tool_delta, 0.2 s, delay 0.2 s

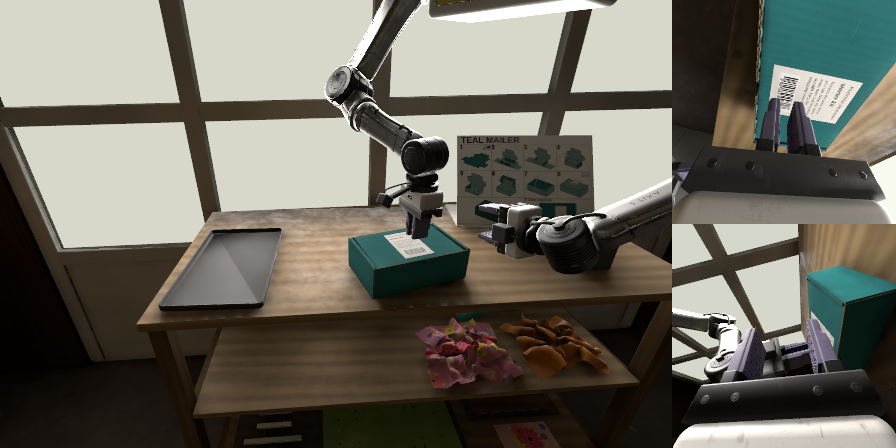R 322 305 644, -32 18 93, 5 98 -17, 50. L 179 344 682, -1 100 -1, -33 1 94, 13. Base. Camera 480, -1 43 90, 100 2 0

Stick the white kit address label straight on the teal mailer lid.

R500500500500500500500 L575488438500499477547 B500500500
